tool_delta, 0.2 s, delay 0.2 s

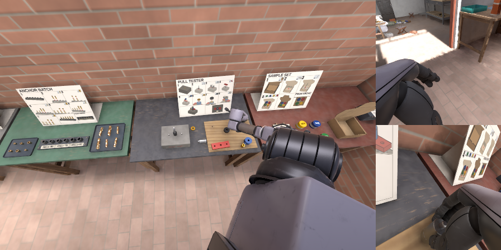R 374 913 507, 0 100 1, 82 -1 57, 20, tips 13 31 124, 22 66 126, 5 66 125, -12 59 122, -31 60 109. L -229 767 -307, -49 86 15, 18 -7 98, 96, tips 15 12 123, 26 -105 124, 5 -106 125, -16 -106 122, -40 -102 103. Base. Head -59 63. Camera 1748, 0 89 45, 100 0 0

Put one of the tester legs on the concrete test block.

R500501459500500500485t508535483i498476491m500487495r500500500l500500500 L500500500 B500500500 E500500
